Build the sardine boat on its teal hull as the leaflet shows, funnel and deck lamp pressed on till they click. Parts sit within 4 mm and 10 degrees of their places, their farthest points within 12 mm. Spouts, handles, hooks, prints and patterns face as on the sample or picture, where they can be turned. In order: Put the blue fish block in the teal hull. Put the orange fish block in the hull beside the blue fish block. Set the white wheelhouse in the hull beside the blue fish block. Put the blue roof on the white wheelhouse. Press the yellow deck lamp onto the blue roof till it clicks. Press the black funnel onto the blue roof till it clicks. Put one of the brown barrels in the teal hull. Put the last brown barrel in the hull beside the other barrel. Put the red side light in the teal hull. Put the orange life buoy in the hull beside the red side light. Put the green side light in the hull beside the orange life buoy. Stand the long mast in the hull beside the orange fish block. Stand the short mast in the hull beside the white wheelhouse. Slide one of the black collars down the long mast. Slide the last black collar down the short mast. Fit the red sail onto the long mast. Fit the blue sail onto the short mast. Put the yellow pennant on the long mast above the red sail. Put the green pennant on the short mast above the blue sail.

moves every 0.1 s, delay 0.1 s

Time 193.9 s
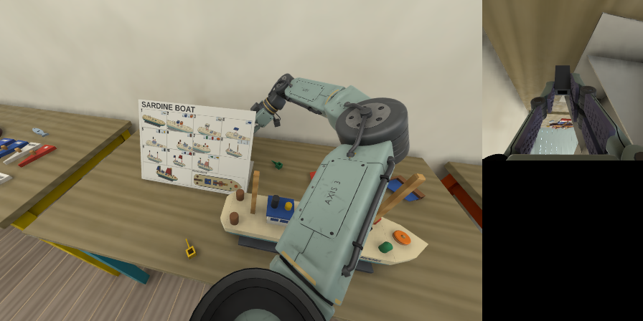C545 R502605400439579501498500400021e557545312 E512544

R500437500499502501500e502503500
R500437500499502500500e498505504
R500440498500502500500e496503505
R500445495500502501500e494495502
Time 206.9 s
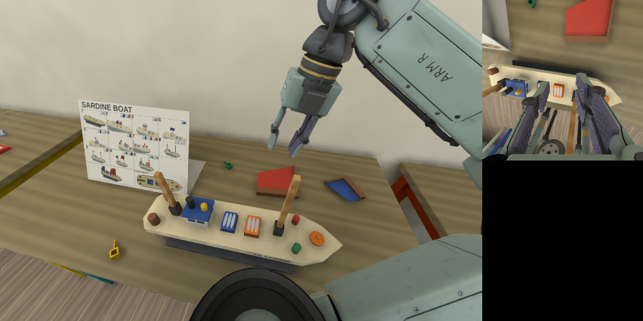C545 R525562326481598500598519490039e587547266 E512544

R504530511497479497500e498500508
R506534513497472496500e497503516
R506535513496468495500e495501519
R506534512497467495500e494501519
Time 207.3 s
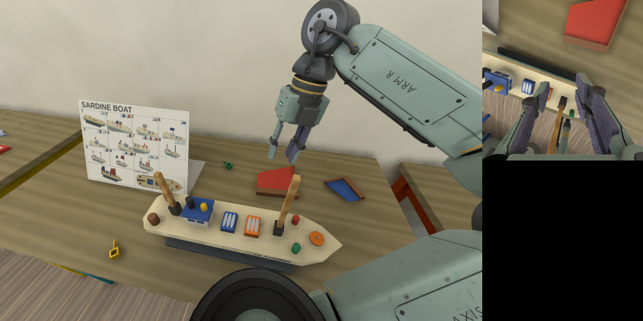C545 R526574331486599491597516518039e586547270 E512544

R506531511498466494500e495504520
R505529510499467494500e494499516
R505529510499467493500e495500514
R506530510500466493500e494498511
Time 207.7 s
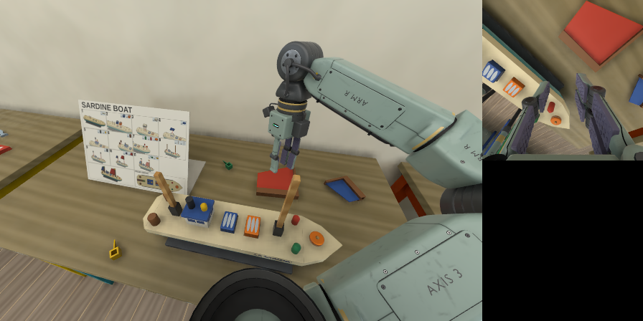C545 R529588336501598483579510561039e584548278 E512544

R506532511501466494500e496499508
R507533511502467494500e499505506
R508536510502468494500
R508538509502472495500
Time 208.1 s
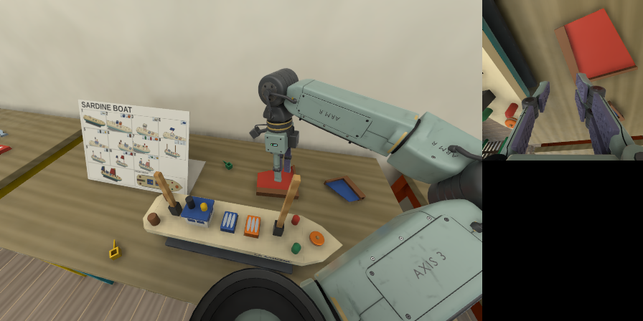C545 R531601340518598488541504591039e582549282 E512544

R507533506502482497500
R506526502502490498500
R504515500501496499500
hold
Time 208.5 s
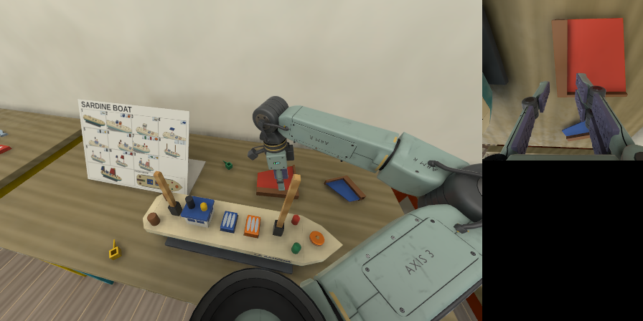C545 R534615343526597496512501599039e584555283 E512544

hold
hold
hold
R503509499
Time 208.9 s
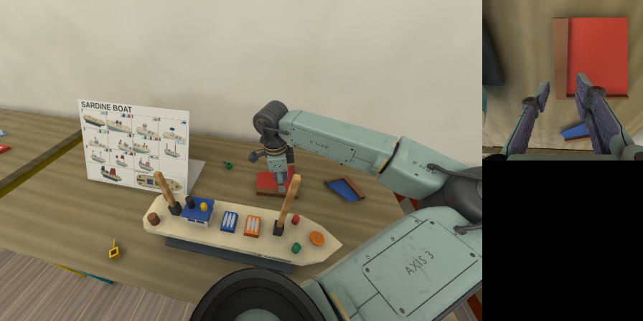C545 R535616343526597497512500599039e585556282 E512544

R505517497500499501500
R506521497
R505519499
R503512500
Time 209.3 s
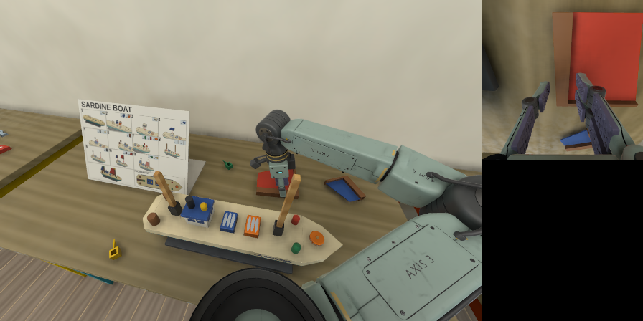C545 R537623342525597497511500599039e586559281 E512544

hold
hold
R500500500500500500461
hold
hold
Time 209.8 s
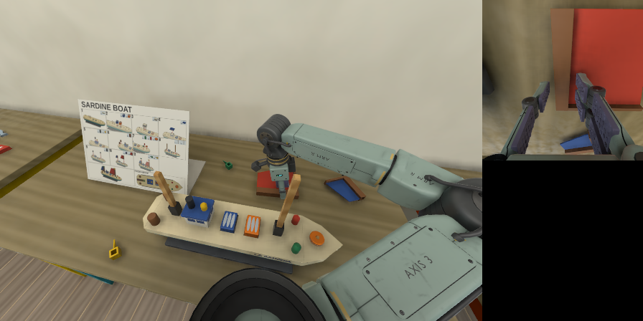C545 R537625342525597497511500599038e587561281 E512544

hold
hold
hold
hold
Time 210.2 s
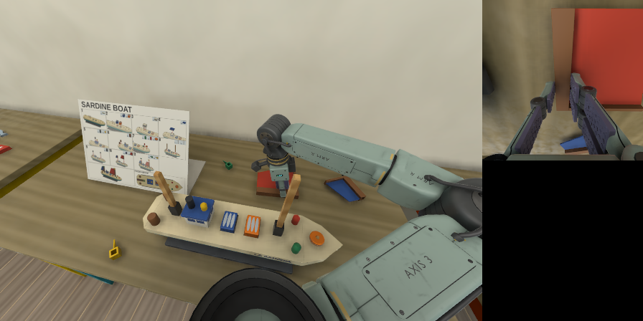C545 R537625342525597497511500599022e587561281 E512544

hold
hold
hold
R500489500
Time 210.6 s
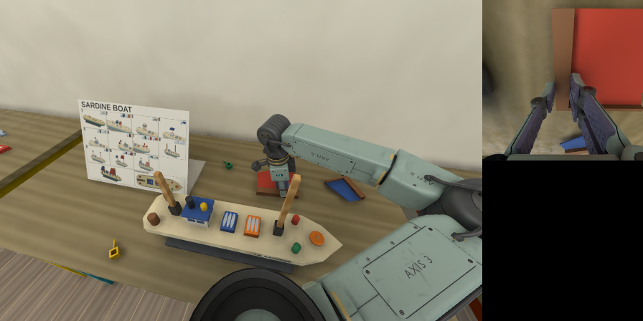C545 R537625342525597497511500599021e587561281 E512544

R499477499500499500500
R496469497501496504500
R492466493501492509500
R487462487500486515500e508495474
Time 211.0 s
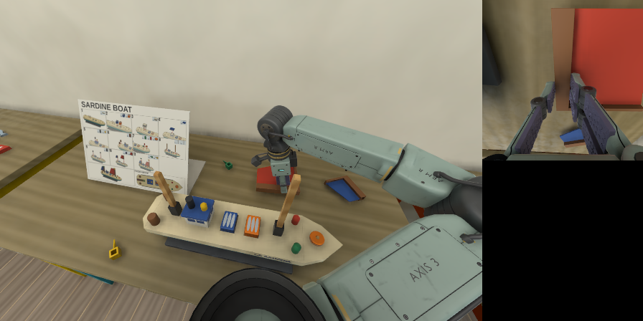C545 R536617341523597498508500600021e587557279 E512544

R481460483499482520500e508496472
R478459481498479523500e508506478
R478463481496478523500e507516489
R478464480493478523500e503506494
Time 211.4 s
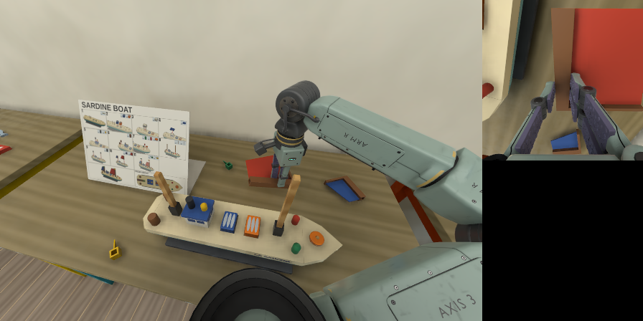C545 R529601335497600500483500599021e590557269 E512544

R477464479491478523500e500499499
R475461477490478522500e497491503
R475462477490480519500e496493510
R479469481492486513500e496496512
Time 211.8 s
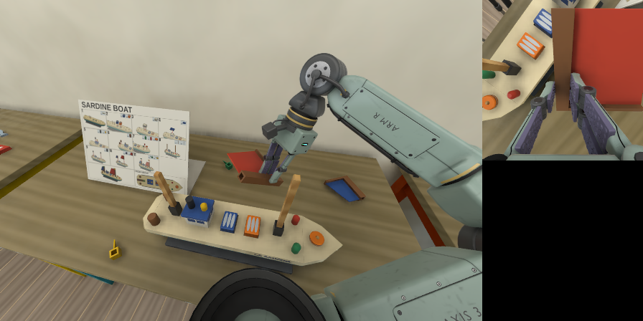C545 R520585326468593483453500588021e590558267 E512544

R485479486494492508500e497499510
R492488492497496504500e498500506
Re499500502
hold
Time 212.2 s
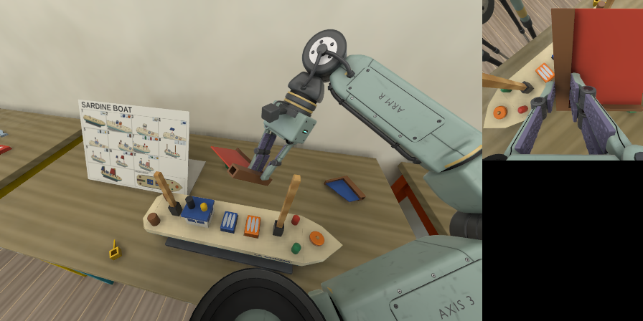C545 R513575319460586470441500580021e589556271 E512544

hold
hold
B502496500
B504488500
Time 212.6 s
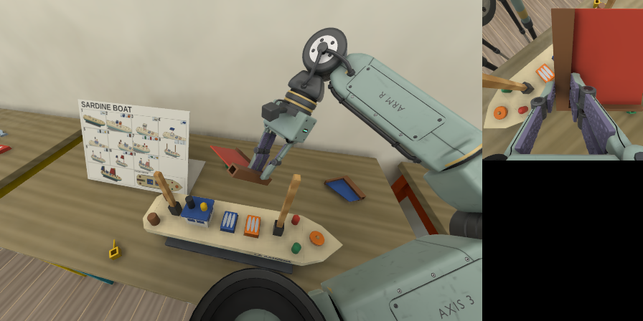C545 R513575319459586470440500580021e589556271 E512544

B507479500
R501500500500500501500 B510472500
B513466500
B514463500
